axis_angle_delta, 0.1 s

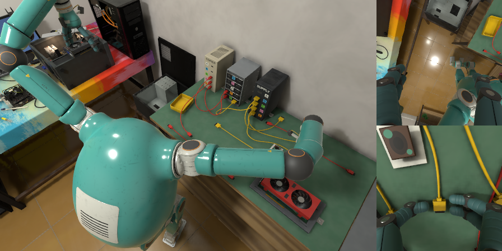R 413 -630 805, -4 -11 -99, 90 -44 1, 34, tips 0 -26 129, 12 25 130, -12 25 130. L 329 389 1221, 0 0 -100, 0 -100 0, 126, tips 0 75 145, 12 -74 147, -12 -74 147. Base. Camera -250 -402 1722, 55 28 -79, 41 -91 -4

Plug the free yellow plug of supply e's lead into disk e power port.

right position: 0.0 0.0 -0.8; gripper: 3.4; thumb: 0.0 -0.1 0.0; index: 0.0 0.0 -0.1; middle: 0.0 0.0 0.0
left position: 0.0 0.0 0.0
base: 0.0 0.0 0.0
